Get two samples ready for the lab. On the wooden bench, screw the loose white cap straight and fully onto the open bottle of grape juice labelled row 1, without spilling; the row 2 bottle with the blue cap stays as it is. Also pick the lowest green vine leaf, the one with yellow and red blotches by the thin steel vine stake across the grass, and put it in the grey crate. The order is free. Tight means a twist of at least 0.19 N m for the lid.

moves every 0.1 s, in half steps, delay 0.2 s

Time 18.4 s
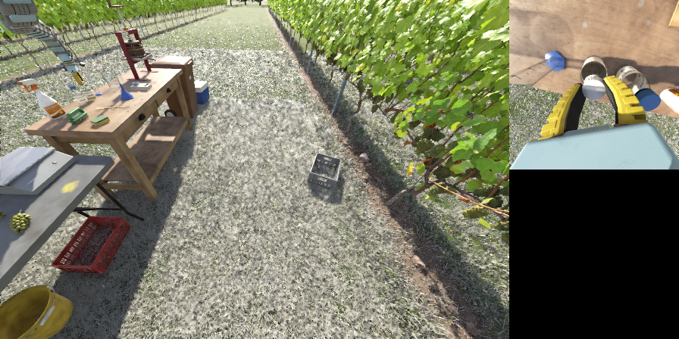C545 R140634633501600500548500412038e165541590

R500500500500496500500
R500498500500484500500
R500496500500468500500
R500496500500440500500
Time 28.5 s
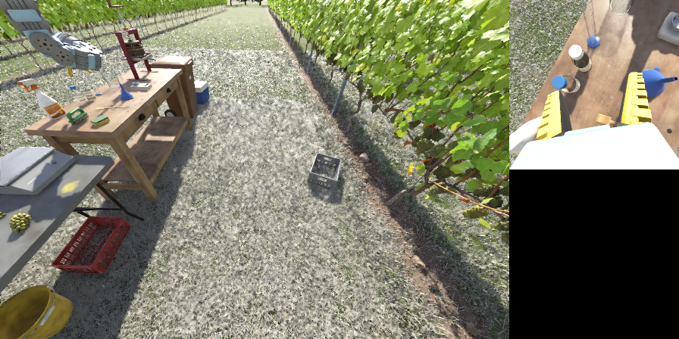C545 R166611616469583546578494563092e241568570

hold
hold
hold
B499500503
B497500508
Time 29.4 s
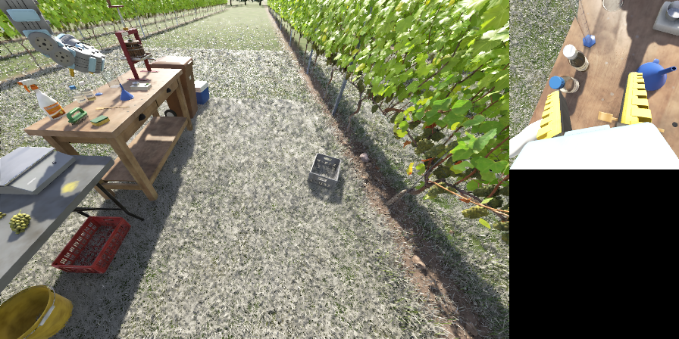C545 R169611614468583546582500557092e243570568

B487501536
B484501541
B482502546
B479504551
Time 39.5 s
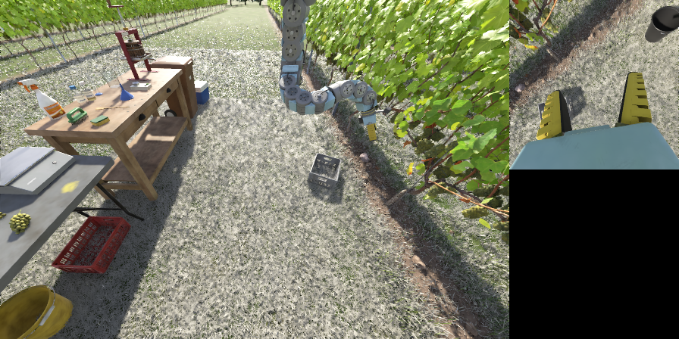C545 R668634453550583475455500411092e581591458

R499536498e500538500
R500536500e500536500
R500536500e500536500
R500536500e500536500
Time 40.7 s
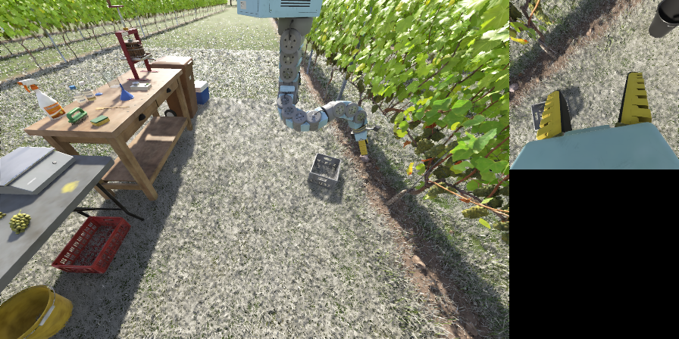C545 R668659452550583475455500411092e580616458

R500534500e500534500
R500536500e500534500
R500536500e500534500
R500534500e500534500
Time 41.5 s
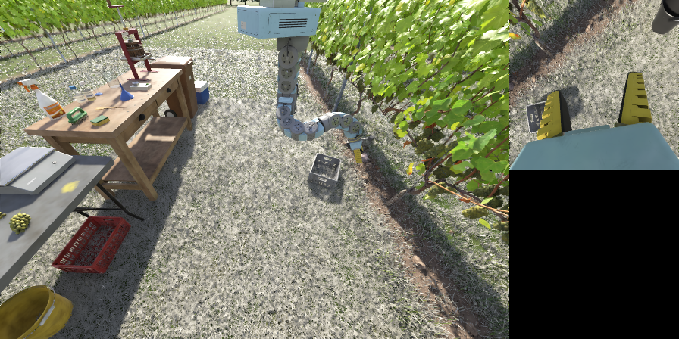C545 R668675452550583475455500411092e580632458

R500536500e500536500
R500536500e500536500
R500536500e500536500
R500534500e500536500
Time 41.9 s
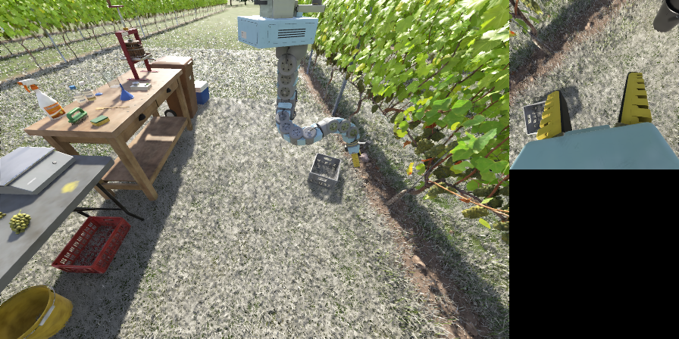C545 R668683452550583475455500411092e580640458

R500534500e500536500
R500530500e501532497
R500522500e502528496
R500514500e502520499
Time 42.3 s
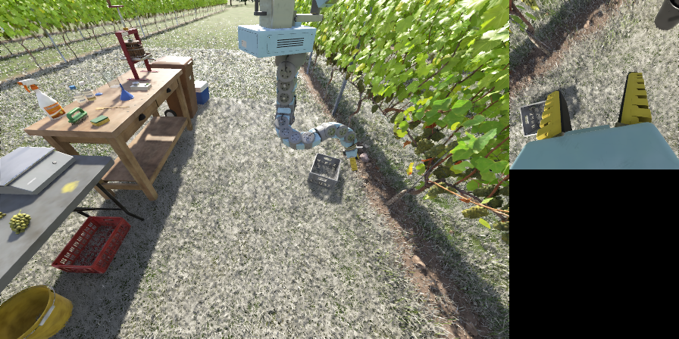C545 R668691452550583475455500411092e580648458

hold
hold
R500502500
R500506500
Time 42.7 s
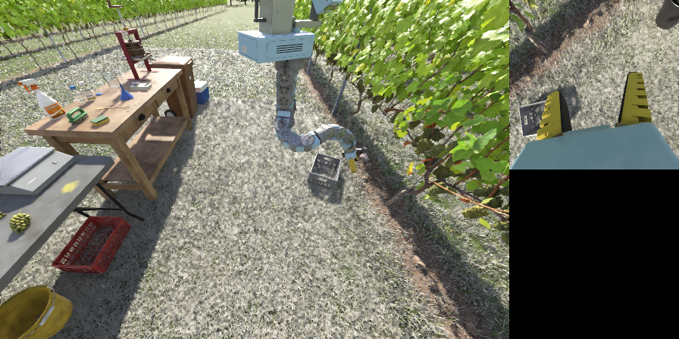C545 R668693452550583475455500411092e581652458

R500514500e500514500
R500526500e500526500
R498536501e500536500
R500544500e498542501
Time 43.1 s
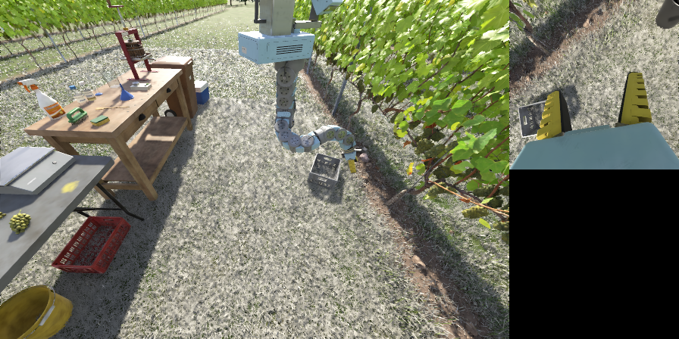C545 R668696452550583475455500411092e581654458

R500550500e498544501
R500546500e498542501
R500540500e500540500
R500538500e500540500
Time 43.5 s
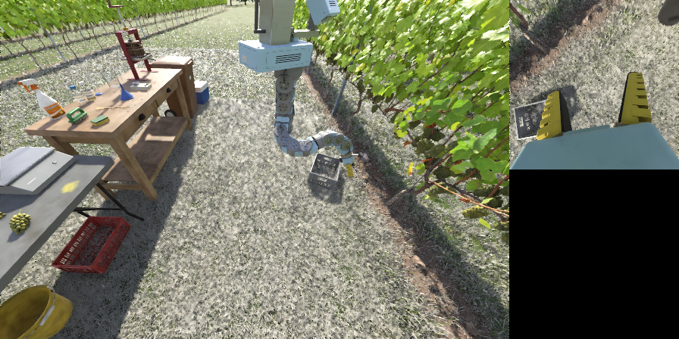C545 R668706452550583475455500411092e580662458

R500540500e500540500
R500542500e500540500
R500538500e500540500
R500538500e500540500
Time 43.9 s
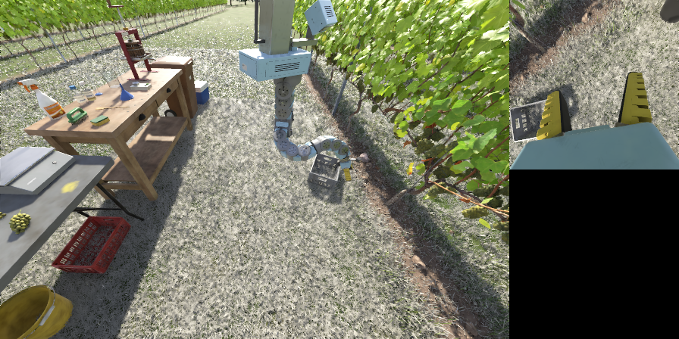C545 R668715453550583475455500411092e580671458

R500540500e500540500
R500540500e500540500
R500540500e500540500
R500542500e500540500
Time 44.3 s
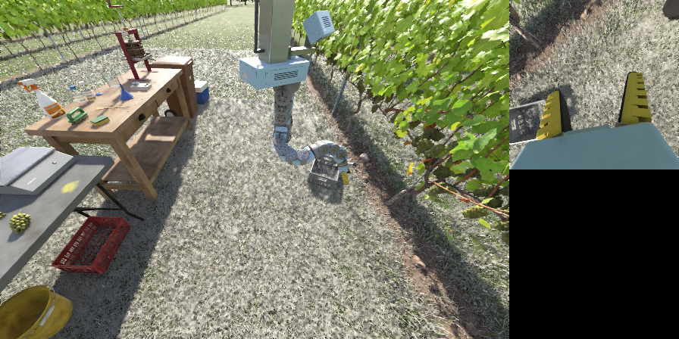C545 R668724453550583475455500411092e580681458

R500540500e500540500
R500538500e500540500
R500536500e500538500
R500532500e501534497
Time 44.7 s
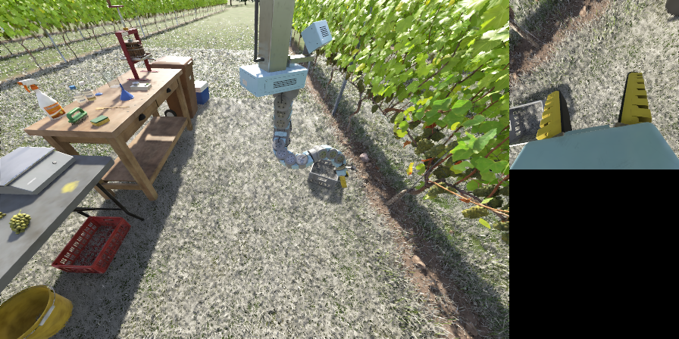C545 R668733453550583475455500411092e580690458

R500522500e502528496
hold
hold
hold
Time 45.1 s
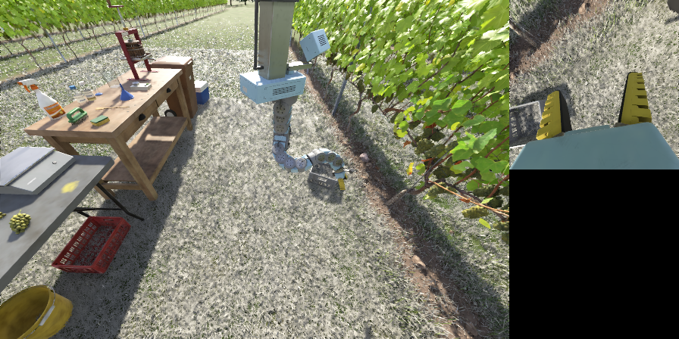C545 R668738452550583475455500411092e581697458

hold
hold
B502499500
B507496500
B515492500
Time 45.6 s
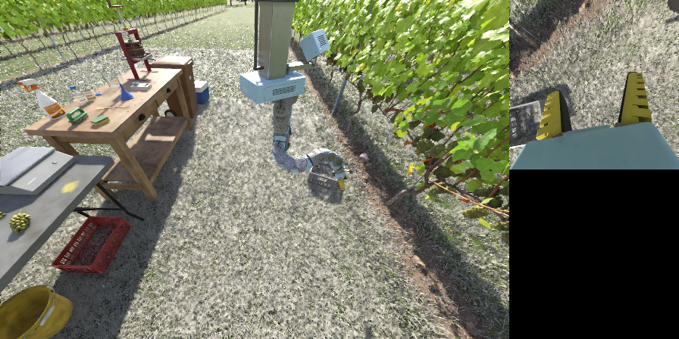C545 R668738453550583475455500411092e581697458

B523487500
B531482500
B538478500
B544474500
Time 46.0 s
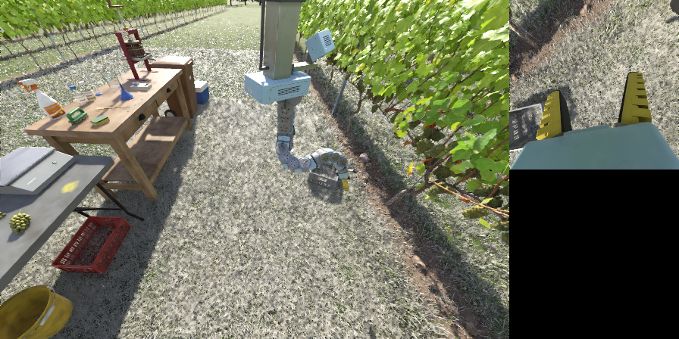C545 R676739453550583475455500411092e588697458

B549472500
B553470500
B555468500
B556468500
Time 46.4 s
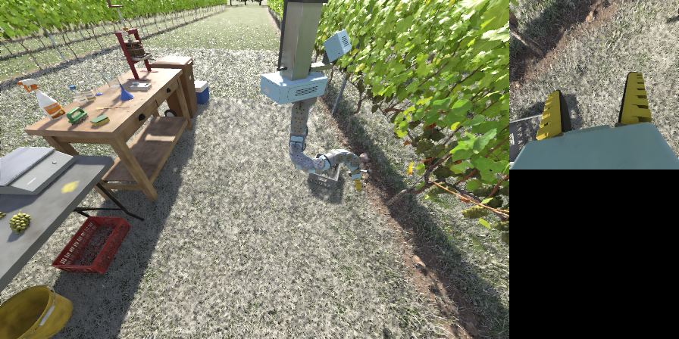C545 R697738452550583475455500411092e610697457

B556468500
B555468500
B553469500
B549472500
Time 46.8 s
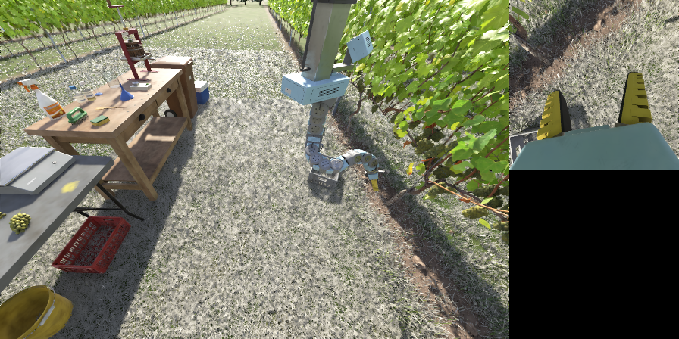C545 R729738451550583475455500411092e639697456

B545475500
B539478500
B532481500
B525485500
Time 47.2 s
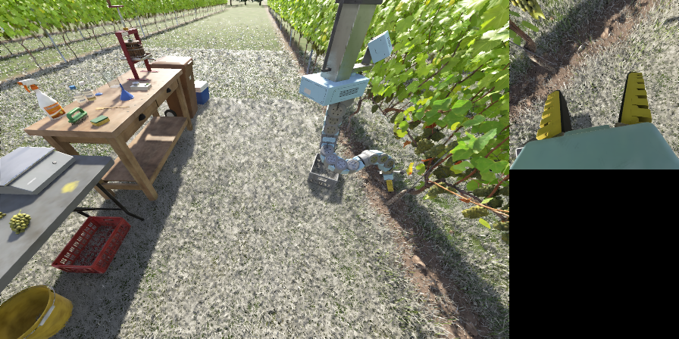C545 R754738451550583475455500411092e664697456

B517490500
B508495500
hold
R494502499
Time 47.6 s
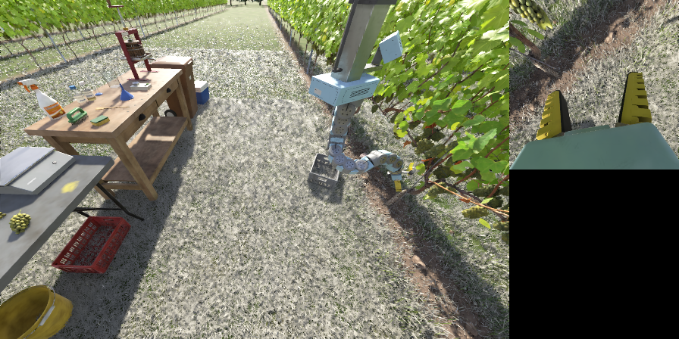C545 R766738450550583475455500411092e678697455

hold
hold
hold
hold
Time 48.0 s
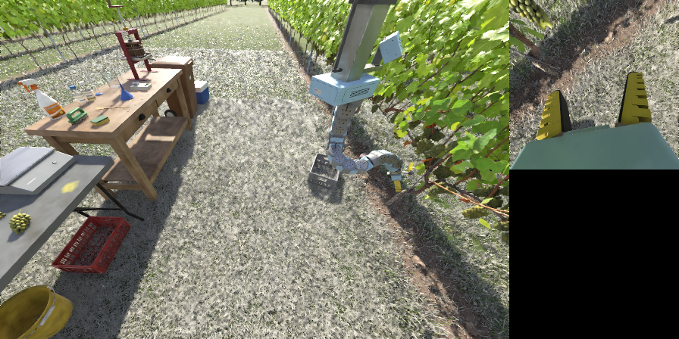C545 R765738450550583475455500411092e678697455

hold
R521502517500504493500
R542504535500508486496
R560506554498510479500
R571508564500512474495
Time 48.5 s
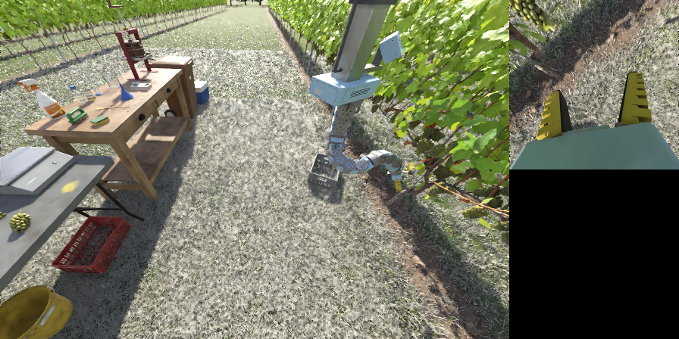C545 R769739452552581474453501412092e679698457

R573510572500512474500
R571508575496510476500
R568506582495506477500e544526564
R564506583495504477495e543526565
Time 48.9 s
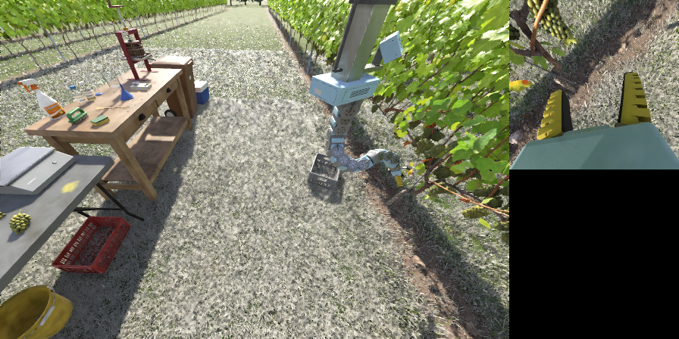C545 R784741467563571468447509416086e688705468

R559502583492500481500
R557500587489496483500
R555500591487496484500
R550498594487494484496
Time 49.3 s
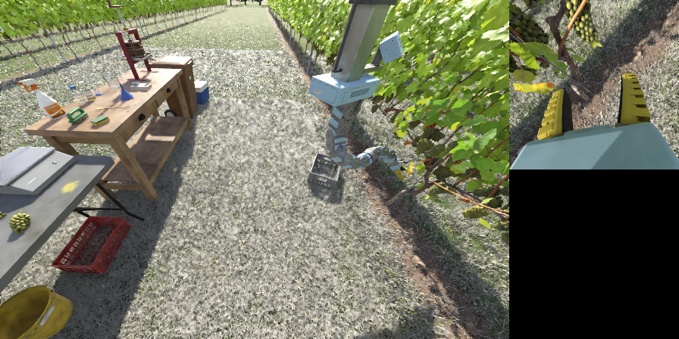C545 R798742485572559464447513416081e698711483

R545498595485492488500
R543496594482490490497
R549496590479488490500
R558500581479486490493
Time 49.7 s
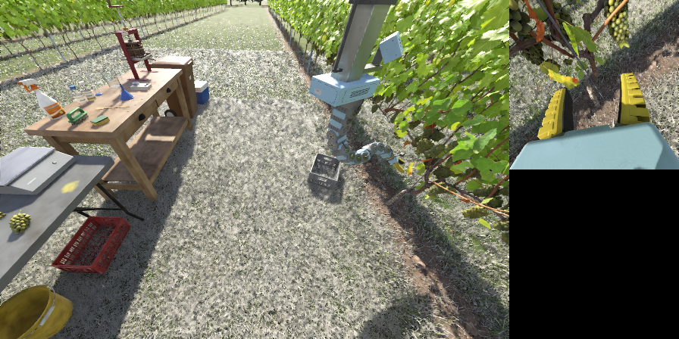C545 R809741505579547462453509412076e707715500

R567512547487490494500
R573524512496496498495e544500560
R572528489e547498550
R568528479500500500497e551492538
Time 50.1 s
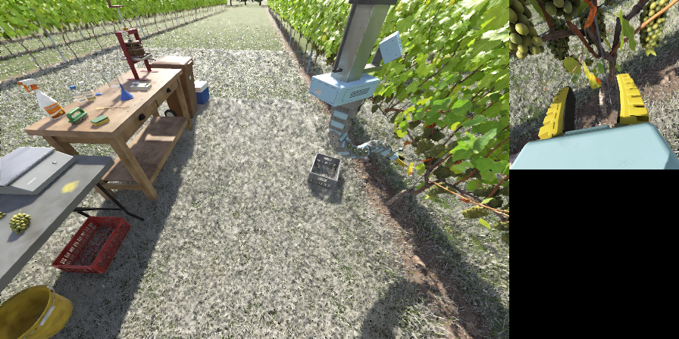C545 R823743518585538462459500409066e715716517

R556526475
R542520480500498500500
R526514488
R512510492501498502460
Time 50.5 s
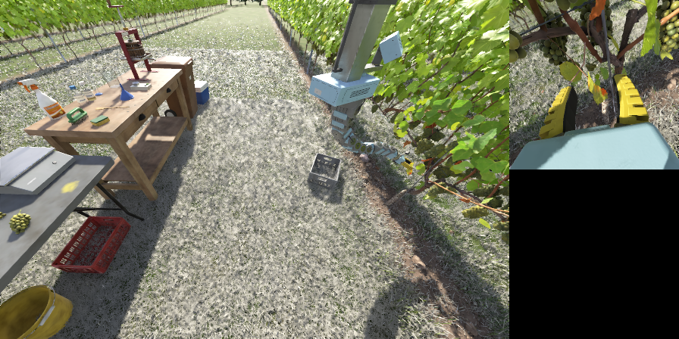C545 R837748515585537462459500409062e726714528

R506504498501498502460
R501504497499500503460
R499504498500500500465
R499502498
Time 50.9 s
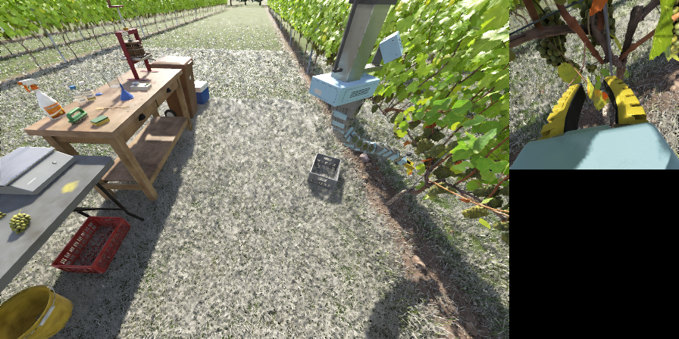C545 R840749514585537463460500408025e730712529

hold
hold
hold
hold
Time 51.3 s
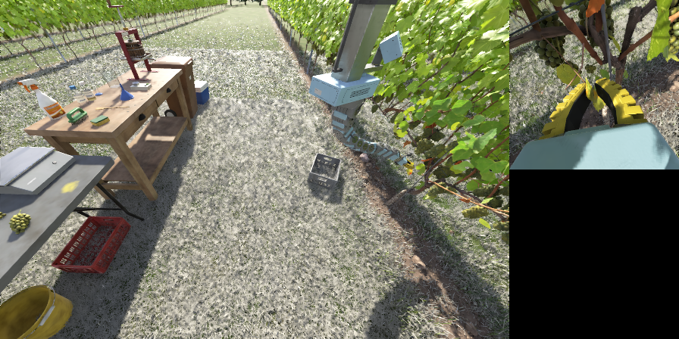C545 R840749513585537462459500409006e730712529

R493508504
R486512507
R478520510
R475520509
R474520515500500500500
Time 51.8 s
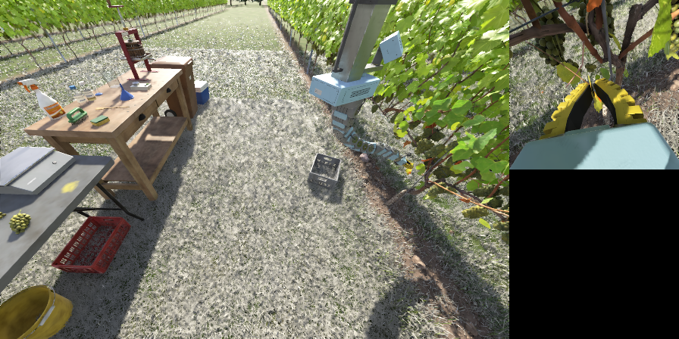C545 R839751514585537463460500408002e729713529

R469526518
R461534516
R458534513
R468524514
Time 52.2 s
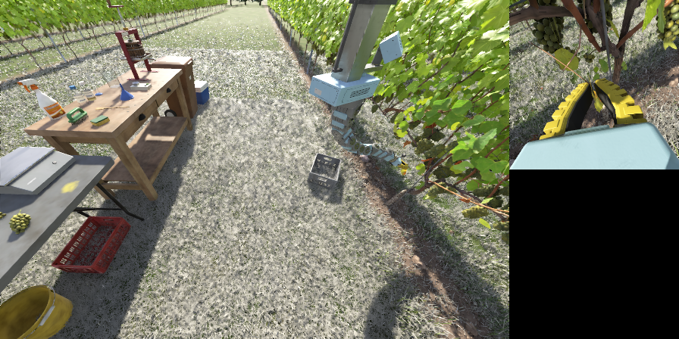C545 R832756517585538463460500408002e723718528

R478518514
R487512509
hold
hold
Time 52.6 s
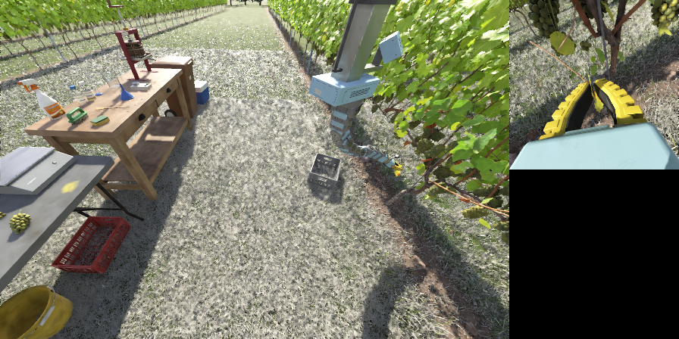C545 R825762520585538463460500408002e717723528

hold
R478508514505498504500
R452518529508498509500
R426528541510496512500
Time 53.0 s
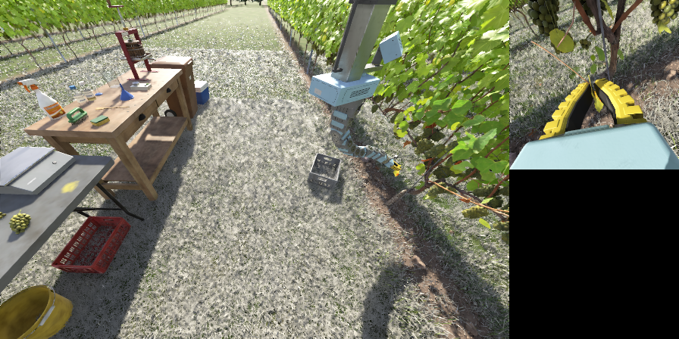C545 R824762520585538463460500408002e716723528

R415532556514494515500
R406536561518494517500
R403536564518494517500
R403538564517494518500
